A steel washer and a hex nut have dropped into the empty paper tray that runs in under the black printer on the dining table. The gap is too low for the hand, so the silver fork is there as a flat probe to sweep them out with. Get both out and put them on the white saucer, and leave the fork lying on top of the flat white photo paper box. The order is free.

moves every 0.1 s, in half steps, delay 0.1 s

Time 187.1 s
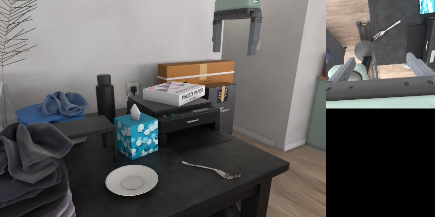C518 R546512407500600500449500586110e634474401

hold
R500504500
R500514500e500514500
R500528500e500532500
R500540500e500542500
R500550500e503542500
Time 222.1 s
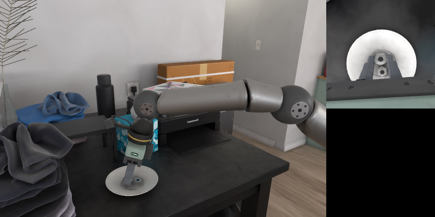C518 R475601396473596501501500600026e582543394

R499500502500500500508
hold
hold
R501498498
R503484500
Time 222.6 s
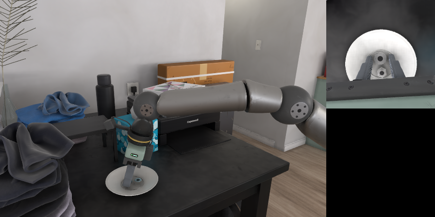C518 R475601396473596501501500600034e582543394

R507464500500500500508
R513446499
R520432497499500502528
R531424491
R541422488500500500528
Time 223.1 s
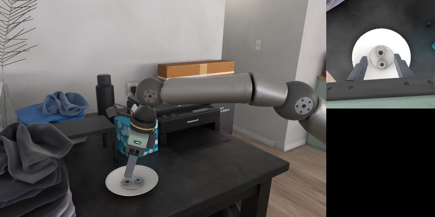C518 R479588395472596500502500600070e586537394

R543426484
R542432486501500498513
R534446490
R523464492
R511482495
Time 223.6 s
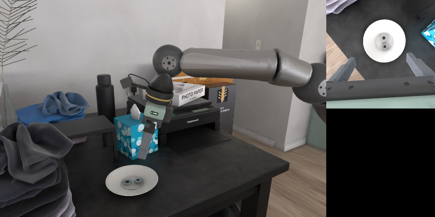C518 R489570392472596501502500600110e595528392

R504494498
hold
hold
hold
hold
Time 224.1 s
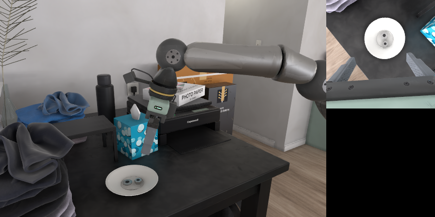C518 R490568391472596501502500600110e596527392

hold
hold
hold
hold
hold
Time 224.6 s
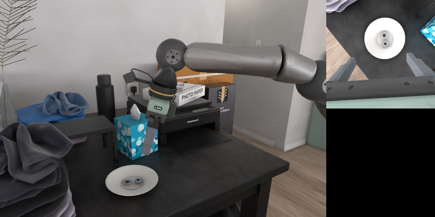C518 R490568391473596501501500600110e595527392

done
